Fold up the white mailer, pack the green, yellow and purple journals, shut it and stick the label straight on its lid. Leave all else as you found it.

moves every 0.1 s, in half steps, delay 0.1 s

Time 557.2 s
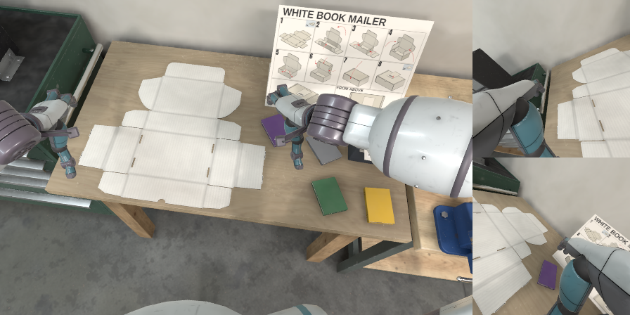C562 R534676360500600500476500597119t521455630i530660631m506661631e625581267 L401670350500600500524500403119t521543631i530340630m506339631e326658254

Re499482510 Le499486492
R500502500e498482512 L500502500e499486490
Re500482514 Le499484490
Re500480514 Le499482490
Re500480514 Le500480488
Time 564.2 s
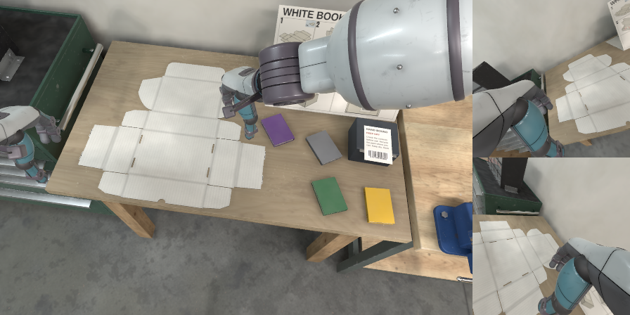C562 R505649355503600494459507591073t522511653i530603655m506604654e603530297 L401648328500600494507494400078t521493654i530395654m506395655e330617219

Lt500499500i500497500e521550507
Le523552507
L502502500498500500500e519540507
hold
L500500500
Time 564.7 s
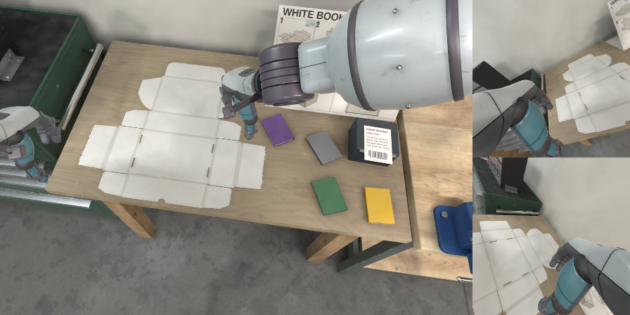C562 R505649355503600494459507591074t522511653i530605654m506605654e603530297 L401649328501600494507494400075t521490654i530394655m506395655e335630220

hold
hold
hold
Re508512501
Re524530501
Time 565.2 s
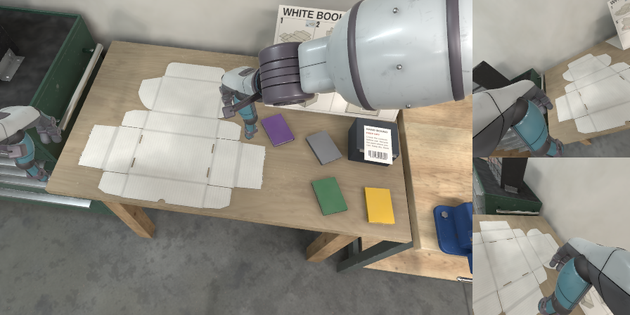C562 R505649355503600494459507591074t522511653i530605654m506605654e603530297 L401649328501600493507493401075t521490654i530394655m506395655e335630220

R502500500e536552503
Re540562504
R502500502e540562502
Re534560501
R500498500e530558500
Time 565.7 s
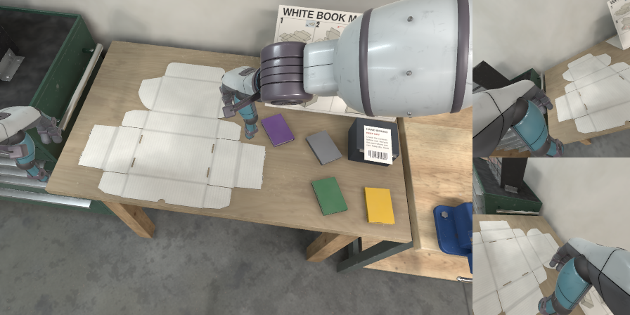C562 R505649355503600494459507591074t522511653i530605654m506605654e611543297 L401649329500600493507493400075t521490654i530394655m506395655e335630220

R502502498e528560500
Re526558500
Re520554499
Re518556501
Re516552498
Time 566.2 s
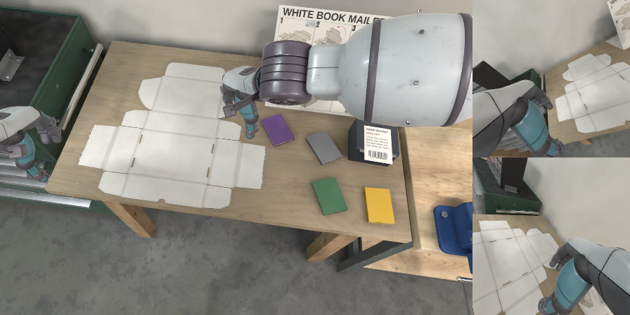C562 R505649355503600494459507591074t522511653i530605654m506605654e618558297 L401649328501600493507493401075t521490654i530394655m506395655e335630220

R500502500e516552498
Re514550498
R502502500
hold
hold
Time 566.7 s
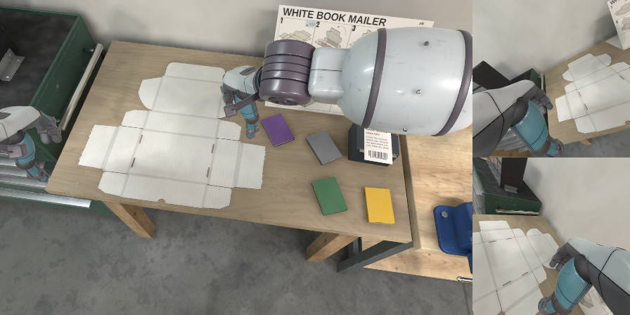C562 R505649355503600494458507591074t522511653i530605654m506605654e622570297 L401649329501600493507493401075t521490654i530394655m506395655e335630220

R498500500500502500500
R498500500
R500500500
L500500500 B500501499
B500504496
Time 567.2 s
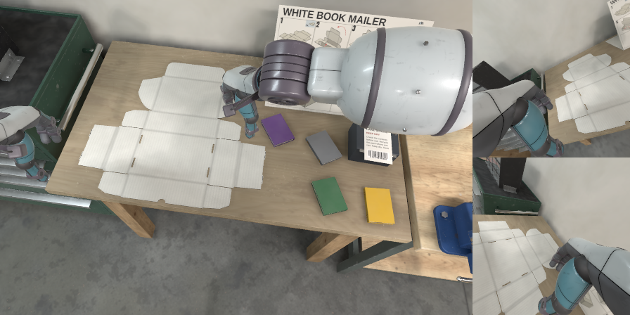C562 R505649355503600494459507591074t522511653i530605654m506605654e621570297 L401649329501600493507493401075t521490654i530394655m506395655e335630220

B499509491
B499515486
B499520482
B499523479
B499527475
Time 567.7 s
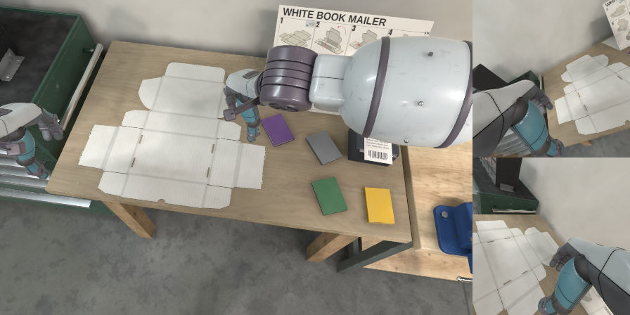C562 R506649352503600494464507593074t522511653i530605654m506605654e620570290 L401649330500600493503493400075t521490654i530394655m506395655e331630224

B498530471
B498533468
B499535467
B499537466
B498538465
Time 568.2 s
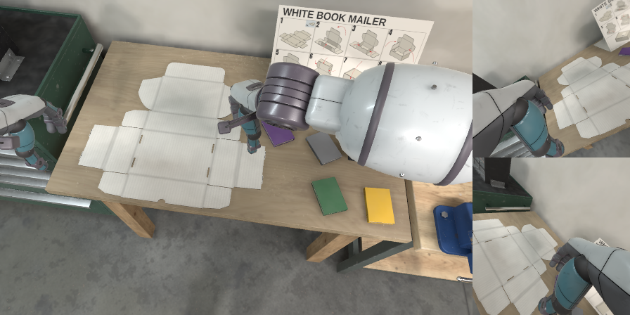C562 R507649344502600494475507597074t522511653i530605654m506605654e612570267 L400648336499600493490493401075t521490654i530394655m506395655e317630241

B498538464
B499537464
B499536466
B498534468
B498532470
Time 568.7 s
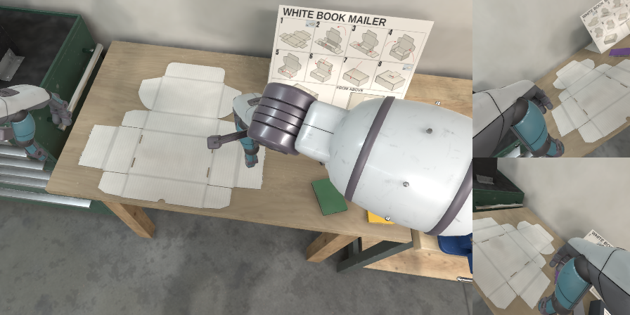C562 R508649337501600493487507599074t522511653i530605654m506605654e604570250 L400649341498600493479493403075t521490654i530394655m506395655e307630255

B499529473
B499525476
B499521480
B499517484
B499512489
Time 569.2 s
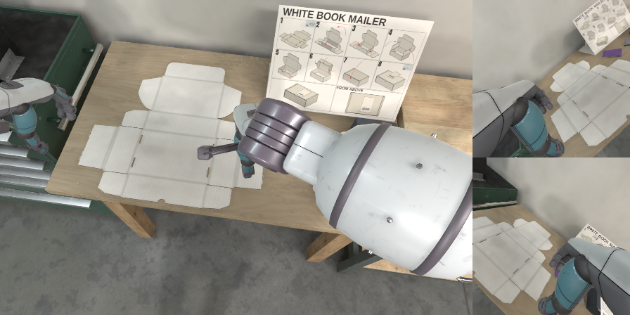C562 R507649331501600493496507600074t522511653i530605654m506605654e595570234 L401649345498600493470493405075t521490654i530394655m506395655e300630268

B500507493
hold
hold
hold
hold
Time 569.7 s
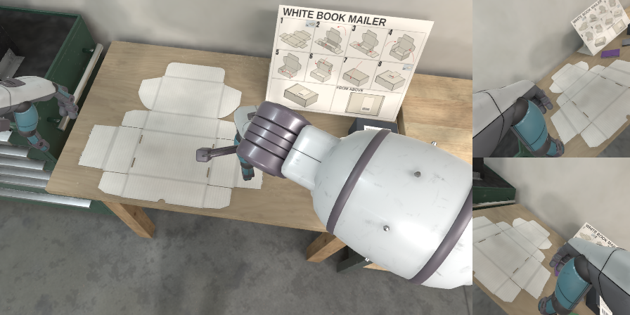C562 R508649330500600493498507600074t522511653i530605654m506605654e593570231 L401649346498600494468493405075t521490654i530394655m506395655e299630271

hold
hold
hold
hold
hold
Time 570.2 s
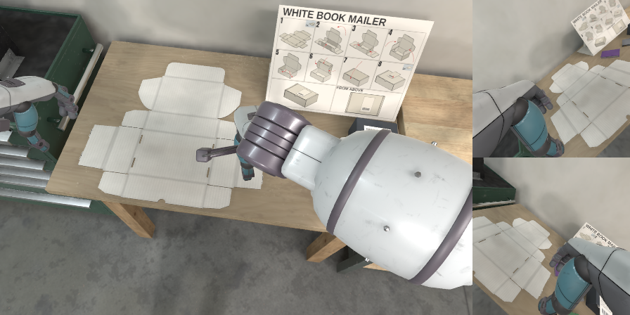C562 R507649330500600493498507600074t522511653i530605654m506605654e592570231 L401649346498600494468493405075t521490654i530394655m506395655e299630271

E503499
E514496
E526493
E527493
hold
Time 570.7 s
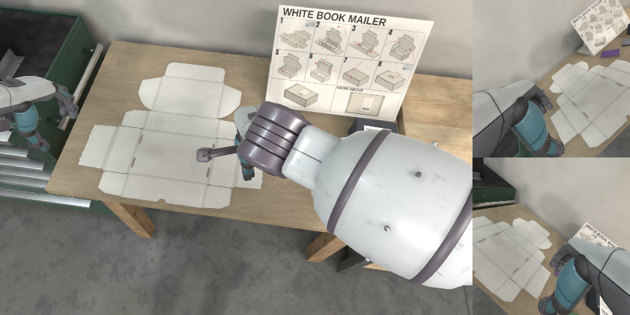C562 R507649330500600493498507600074t522511653i530605654m506605654e592570231 L401649346498600494468493405075t521490654i530394655m506395655e299630271

hold
hold
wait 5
R502500500
R506498501
R510498502502502500500
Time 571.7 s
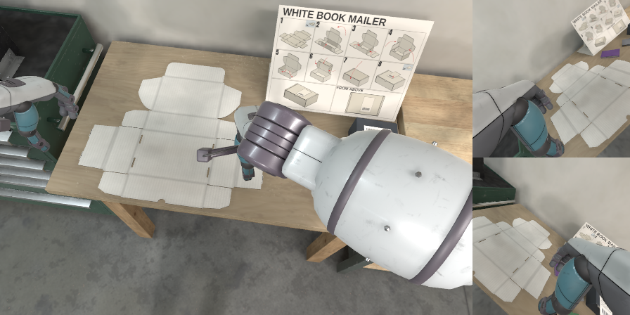C562 R507649330500600493498507600074t522511653i530605654m506605654e593570231 L401649346498600494468493405075t521490654i530394655m506395655e299630271

R514498502504502499500
R518498501504502499500e506492485
R523496503506502499500e506488483
R527494502506502501500e509490476
R531496501506504501500e510494474
